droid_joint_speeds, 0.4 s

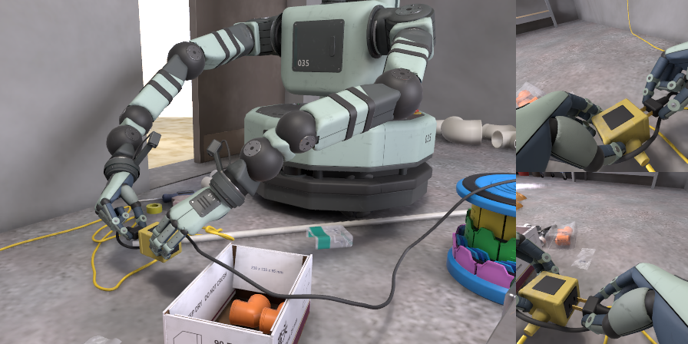R joints 81 6 29 37 -17 -16 7, 681 -32 95, -7 69 -72, 100 1 -9, 10, tips 11 24 105, 12 55 106, 6 37 54, -9 36 48. L joints 62 19 109 50 31 7 -66, 669 48 95, 0 -60 -80, -100 -1 1, 36, tips 15 -21 104, 17 -70 107, 3 -69 106, -10 -64 102. Torso joints 19. Camera 1105 563 382, -77 -59 -25, -61 79 1

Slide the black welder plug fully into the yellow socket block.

[-0.01, -0.01, 0.00, -0.01, 0.00, 0.00, 0.00, 1.00, 0.000, 0.000, 0.000, 0.000, 0.000, 0.000, 0.000, 0.000, 0.000, 0.000, 0.000, 0.000, 0.00, 0.00, 0.00, 0.00, 0.00, 0.00, 0.00, 0.74, 0.000, 0.000, 0.000, 0.000, 0.000, 0.000, 0.000, 0.000, 0.000, 0.000, 0.000, 0.000, 0.000]
